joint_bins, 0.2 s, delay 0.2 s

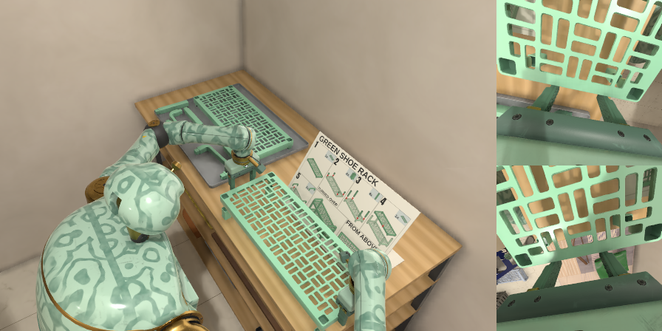R joints 95 54 -74 101 128 -124 0, 537 -296 882, 0 -2 -100, 100 -1 0, 70. L joints 99 49 -80 100 127 -120 2, 543 256 882, 0 2 -100, -100 1 0, 70. Torso joints 199. Base. Camera 68 -534 1825, 39 62 -68, 84 -54 -1

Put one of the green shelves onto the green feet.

126 127 128 128 125 130 127 163 125 129 130 128 124 131 125 163 128 128 128 128
